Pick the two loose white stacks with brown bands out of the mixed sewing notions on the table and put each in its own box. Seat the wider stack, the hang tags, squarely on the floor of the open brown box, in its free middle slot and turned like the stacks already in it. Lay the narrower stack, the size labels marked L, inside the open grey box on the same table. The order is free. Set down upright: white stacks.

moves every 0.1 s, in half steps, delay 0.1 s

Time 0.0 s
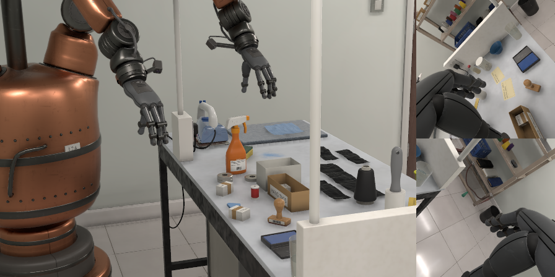C515 R468588593500600500553500415081t513490603i518589604m503590605r489590602e404488638 L527586691501600500448500585081t513510603i518411604m503411605r489410602e474478725

hold
Lm500501500
Li498500500m500516499r500509501
Li496500500m500537488r500536496
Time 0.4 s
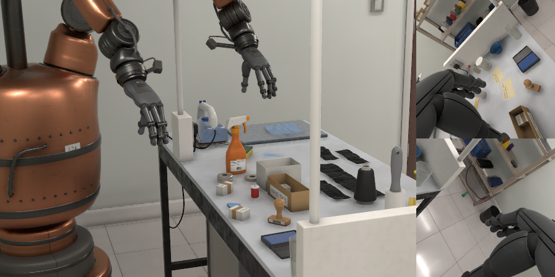C515 R468588593500600500553500415081t513490603i518589604m503590605r489590602e404488638 L527586691501600500448500585081t513510603i518411604m503412605r489410602e474478725

Li496500500m501547468r502553473
Li497500500m502535463r502543457
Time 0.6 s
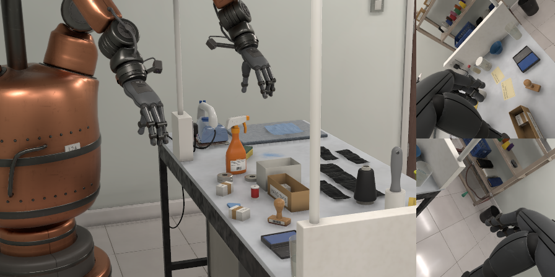C515 R468588593500600500553500415081t513490603i518589604m503590605r489590602e404488638 L527586691501600500448500585073t513510603i515411604m503439599r489435601e474478725

Lm501515474r502520463
Lm501504489
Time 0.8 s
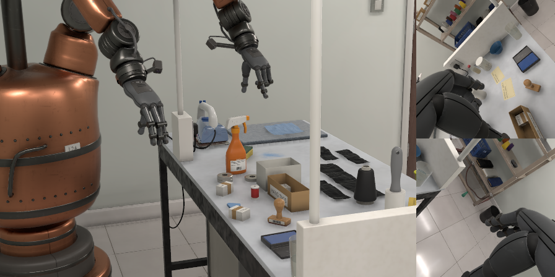C515 R468588593500600500553500415081t513490603i518589604m503590605r489590602e404488638 L527586691501600500448500585061t513510603i513411604m505462572r491466569e474478725

Lm500501495r500501494
Lt500499500i500501500m500500496r500499495
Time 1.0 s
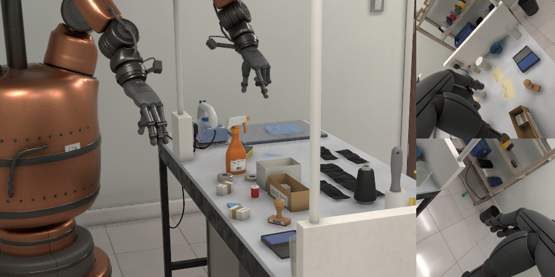C515 R468588593500600500553500415081t513490603i518589604m503590605r489590602e404488638 L527586691501600500448500585060t513511603i513411604m505464566r491467560e474478725

L498502498500506498500t500488501i500511501
L496508491500514498500t500485501i500515501
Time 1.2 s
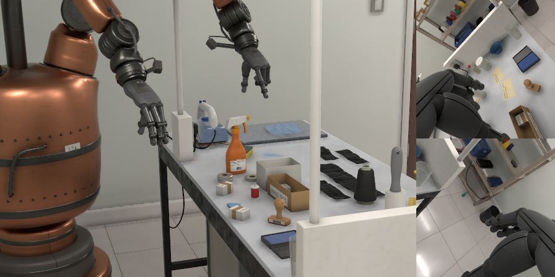C515 R468588593500600500553500415081t513490603i518589604m503590605r489590602e404488638 L527586691501600500448500585059t513509604i513413604m505464563r491467557e474478725

L489518482503524496500t500486501i500515501
L486530475503536492500t500495501i500506501m500500499
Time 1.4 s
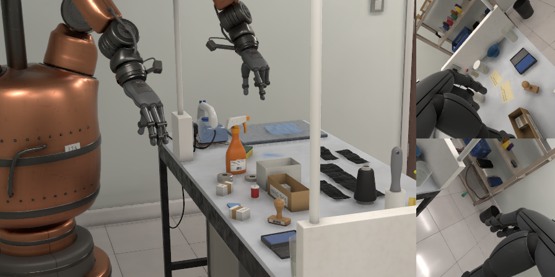C515 R468588593500600500553500415081t513490603i518589604m503590605r489590602e404488638 L527588690502600501454500589042t513498605i513424605m505463563r491466555e475479725

L483542468502546490500t501480498i501520498m500500498r500500498
L482552466502550490500t500491500i500507500m500500499r501500500
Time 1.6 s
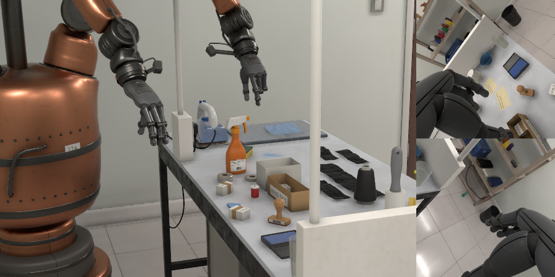C515 R468588593500600500553500415081t513490603i518589604m503590605r489590602e404488638 L525591687505600502468500595036t513495605i513429606m505463562r491466555e477482725

L480558466502552490500t501476495i502521495m500500498r500500498
L482560466502550490500t499507500i499491500m500500501r500500501
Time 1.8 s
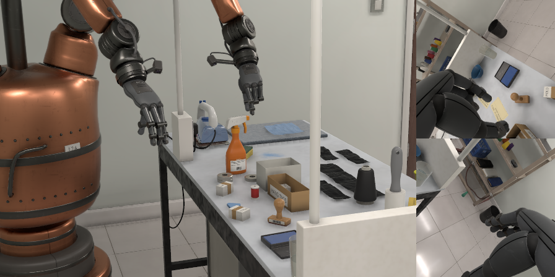C515 R468588593500600500553500415081t513490603i518589604m503590605r489590602e404488638 L523598683509600501487500599020t513484604i513439605m505463561r492466555e481486724

L482564466500550490500
L481566468498548489500
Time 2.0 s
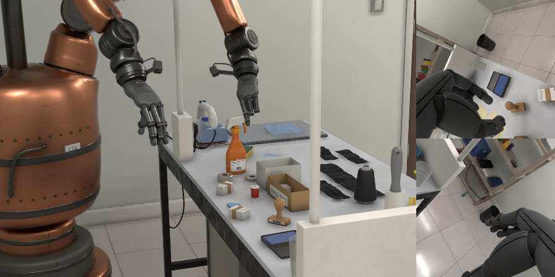C515 R468588593500600500553500415081t513490603i518589604m503590605r489590602e404488638 L522604679513599499505500600018t513482604i513439605m505463561r492466554e485492723

L481570470498548491500
L483570470498546491500
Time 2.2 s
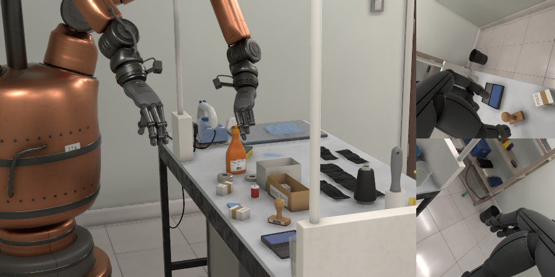C515 R468588593500600500553500415081t513490603i518589604m503590605r489590602e404488638 L520612676516599496524500597030t512490604i513431605m505463562r492466555e488499722

L483574470498544491500
L483576470496544491500e525584494
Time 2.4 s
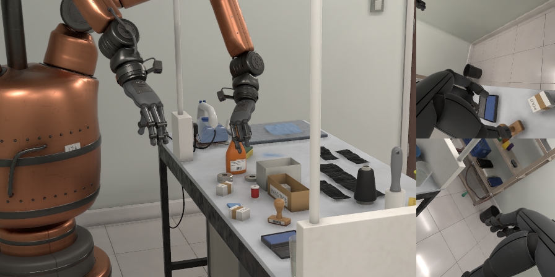C515 R468588593500600500553500415081t513490603i518589604m503590605r489590602e404488638 L518620672518598492540500592032t512491604i512430605m505463562r492466555e492506719

L486578477495538493500e519588506
R500498502 L489576482495532495500e513586504
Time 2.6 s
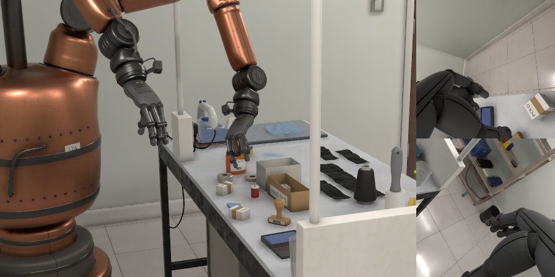C515 R468588592500600500553500415081t513490603i518589604m503590605r489590602e404488638 L516628669519597487555500584032t512491604i512430605m505463562r492466555e495515718

L490564486497524495500e508572503
L496548491498512498500e504554499
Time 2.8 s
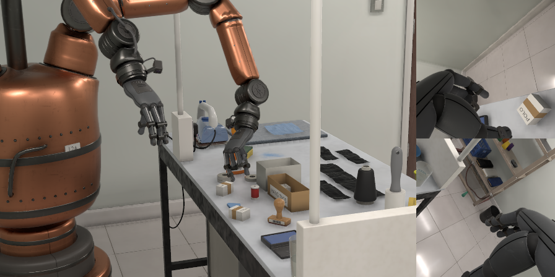C515 R468588593500600500553500415081t513490603i518589604m503590605r489590602e404488638 L515636667519597484564501577032t512491604i512430605m505463562r492466555e496524719

R498500500 L498528498500504500500e502534500
L500510500e500512500
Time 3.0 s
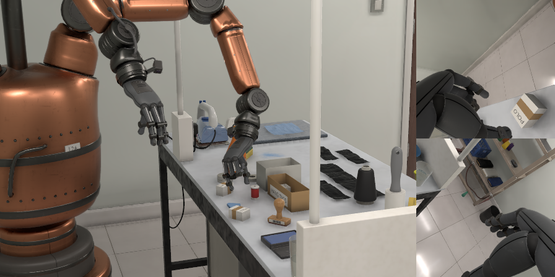C515 R468588593500600500553500415081t513490603i518589604m503590605r489590602e404488638 L515641666519597483566501575032t512491604i512430605m505463562r492466555e497531719

hold
hold
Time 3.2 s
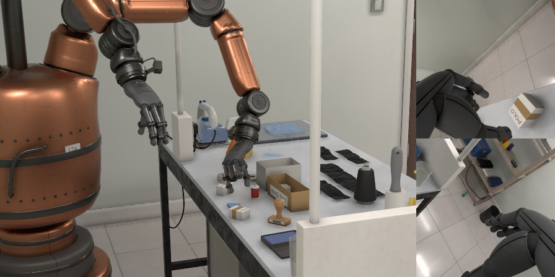C515 R468588593500600500553500415081t513490603i518589604m503590605r489590602e404488638 L515642666519597483566500575032t512491604i512430605m505463562r492466555e497532719

hold
hold
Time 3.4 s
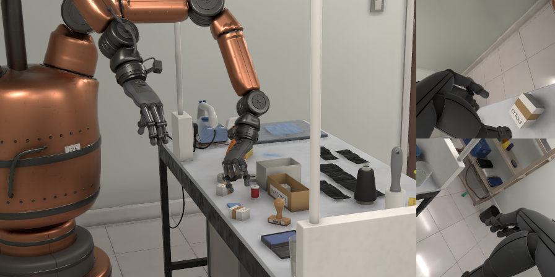C515 R468588593500600500553500415081t513490603i518589604m503590605r489590602e404488638 L515642666519597483566500575032t512491604i512430605m505463562r492466555e497532719

L500510498
L499524496
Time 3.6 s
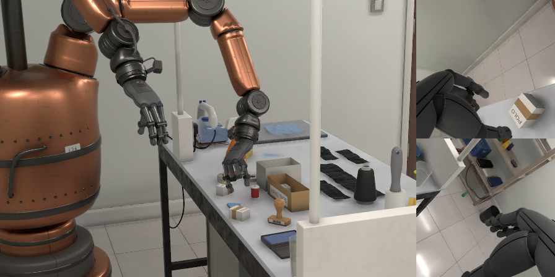C515 R468588593500600500553500415081t513490603i518589604m503590605r489590602e404488638 L515642666519597483566500575032t512491604i512430605m505463562r492466555e497532719

L499540496500502500500
L499550496
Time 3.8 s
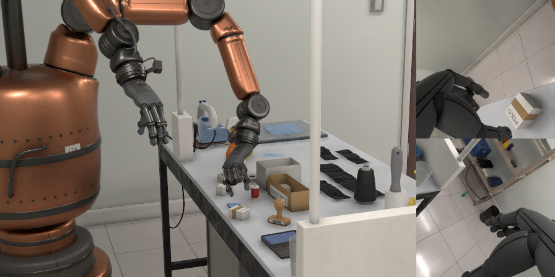C515 R468588593500600500553500415081t513490603i518589604m503590605r489590602e404488638 L515645666519597483566500575032t512491604i512430605m505463562r492466555e497535718

L498550498
L498544500
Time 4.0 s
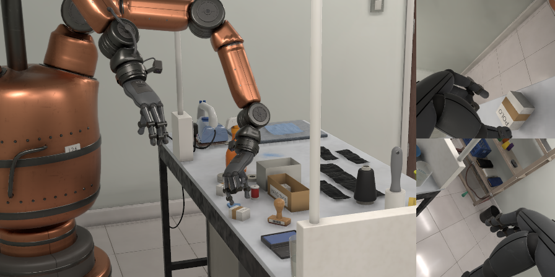C515 R468588593500600500553500415081t513490603i518589604m503590605r489590602e404488638 L515651665519597483567500574032t512491604i512430605m505463562r492466555e497540717

L500534500
L500522500
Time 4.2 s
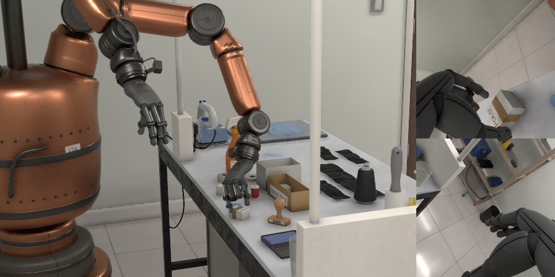C515 R468588593500600500553500415081t513490603i518589604m503590605r489590602e404488638 L515656665519597483567501574032t512491604i512430605m505463562r492466555e496545716

hold
hold
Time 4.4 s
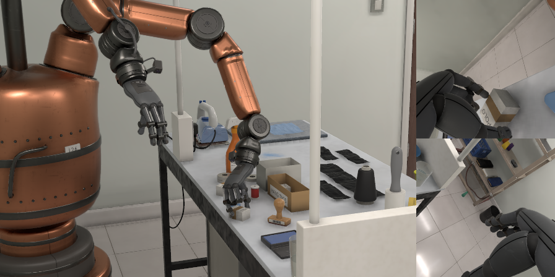C515 R468588593500600500553500415081t513490603i518589604m503590605r489590602e404488638 L515658665519597483567500574032t512491604i512430605m505463562r492466555e496548716

hold
L500500500
Lt500494500i500505500
hold
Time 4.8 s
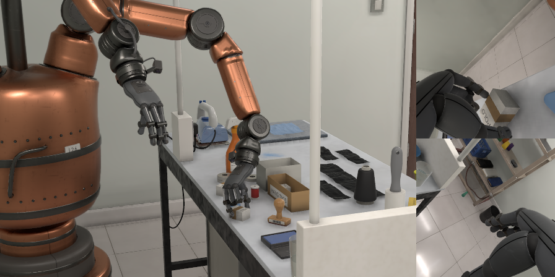C515 R468588593500600500553500415081t513490603i518589604m503590605r489590602e404488638 L515658665519597483567500574032t512491604i512430605m505463562r492466555e496548716

Li500505500
Lt500496500i500505500
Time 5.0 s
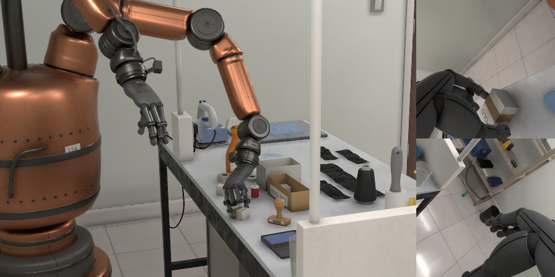C515 R468588593500600500553500415081t513490603i518589604m503590605r489590602e404488638 L515658665519597483567500574026t512488604i512434605m505463562r492466555e496548716

Lt500496500i500505500
Lt500496500i500504500
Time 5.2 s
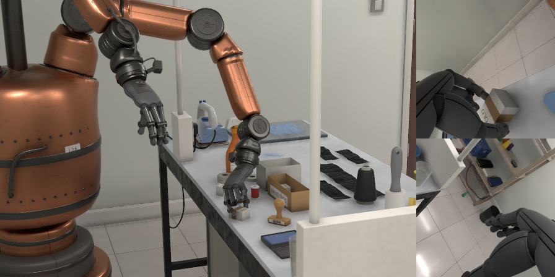C515 R468588593500600500553500415081t513490603i518589604m503590605r489590602e404488638 L515658665519597483567500574023t512485604i513436605m505463562r492466555e496548716

Lt500496500i500504500
Lt500496500i500504500
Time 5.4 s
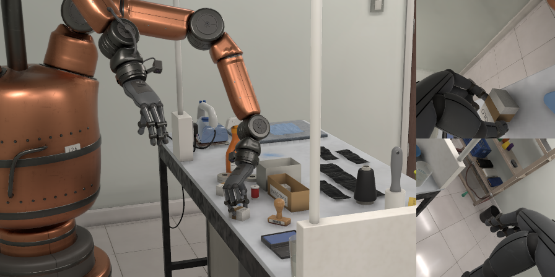C515 R468588593500600500553500415081t513490603i518589604m503590605r489590602e404488638 L515658665519597483567500574019t512483605i513439605m505463562r492466555e496548716

Lt500498500i500502500
Lt501492498i501508498m500500498r500500499
Lt501486497i502514497m500500497r500500497
Lt501485496i502515496
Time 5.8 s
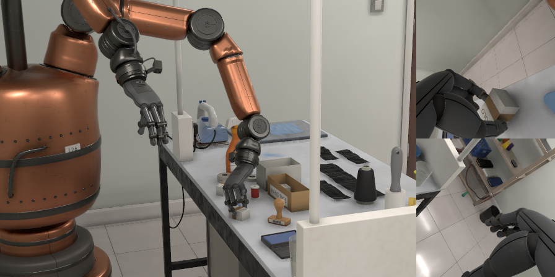C515 R468588593500600500553500415081t513490603i518589604m503590605r489590602e404488638 L515658665519597483567500574017t513481604i513440605m505463561r492466555e496548716

L500496500t501484496i502515496m500500497
L500486502500498500500r500500498
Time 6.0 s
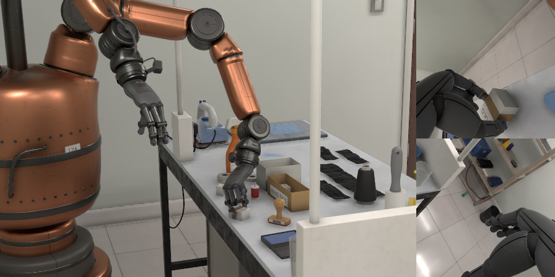C515 R468588593500600500553500415081t513490603i518589604m503590605r489590602e404488638 L515658665519597483567500574016t513481604i513441605m505463559r492466553e496548716

L503472505500496498500m500500497r500500498e503478519
L514456511500488500500r500500498
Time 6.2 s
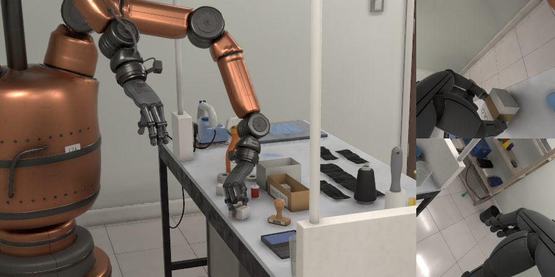C515 R468588593500600500553500415081t513490603i518589604m503590605r489590602e404488638 L515656665519597483566500575016t512481604i513441605m505463558r492466552e496547716

L527446519500476500500
L537448529500466500500m500500498r500500498
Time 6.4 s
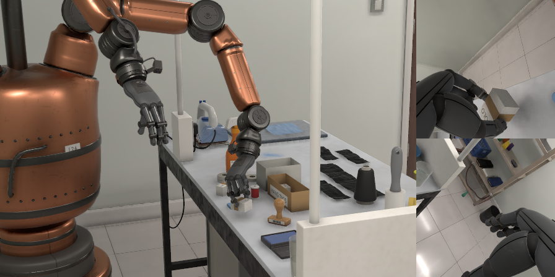C515 R468588593500600500553500415081t513490603i518589604m503590605r489590602e404488638 L517651667520597484562500579016t512481604i513441605m505463556r492466550e496543719

L546456537500458500500
L551466542500454500500
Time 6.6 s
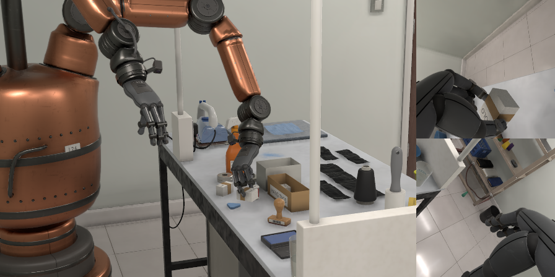C515 R468588593500600500553500415081t513490603i518589604m503590605r489590602e404488638 L522645670522597487550500587016t512481604i513441605m505463555r492466549e496538723

L554476540500452500500m500499498r500499498
L556482541500450500500
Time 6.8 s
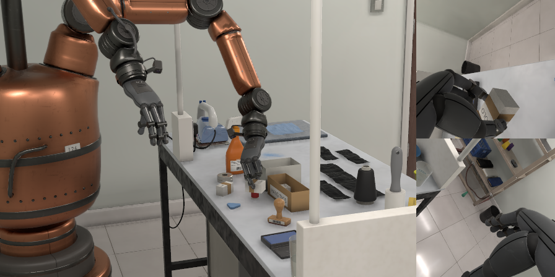C515 R468588593500600500553500415081t513490603i518589604m503590605r489590602e404488638 L528642675524597491534500594016t512481604i513441605m505463554r492466549e495535728

L555486543500450500500
L555488543500452500500
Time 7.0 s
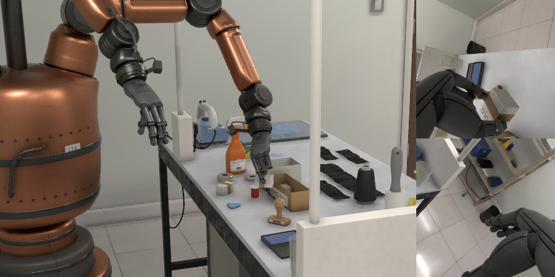C515 R468588593500600500553500415081t513490603i518589604m503590605r489590602e404488638 L534640680525597496515500599017t512481604i513441605m505462553r492465547e494534732

L555492543500452500500t502485496i501515496r500499499
L554498540500454500500
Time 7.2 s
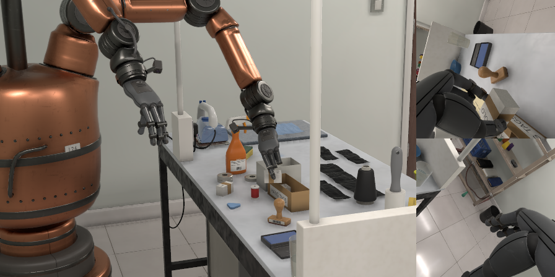C515 R468588593500600500553500415081t513490603i518589604m503590605r489590602e404488638 L540639684525597501497500600017t512481604i513441605m505462553r492465547e493533736

L545502533500460498500
L534504527500470498500
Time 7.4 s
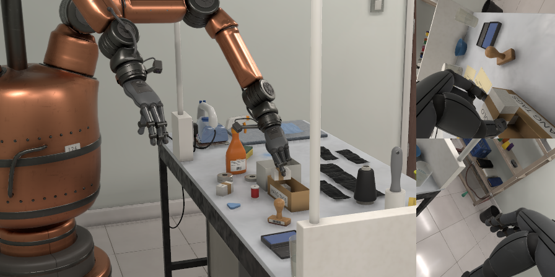C515 R468588593500600500553500415081t513490603i518589604m503590605r489590602e404488638 L545639689525597505481500598017t513481604i512441605m505462553r492464546e492534738

L519506516500482500500
L509504508500490500500
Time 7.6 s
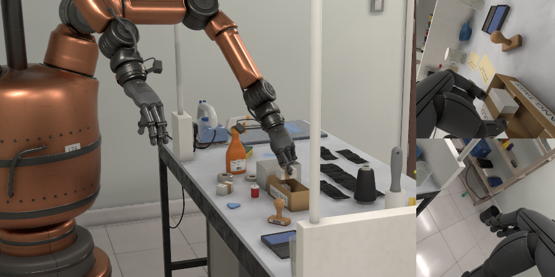C515 R468588593500600500553500415081t513490603i518589604m503590605r489590602e404488638 L548640692525597507471500596017t513481604i512441605m505462553r492464546e492536739

hold
hold
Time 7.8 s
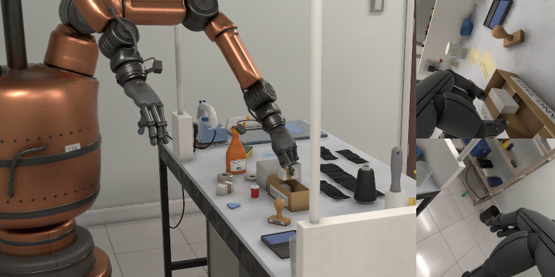C515 R468588593500600500553500415081t513490603i518589604m503590605r489590602e404488638 L549640692524597508468500595017t513481604i512441605m505462553r492464546e492537740

hold
hold
L500506502500506500500
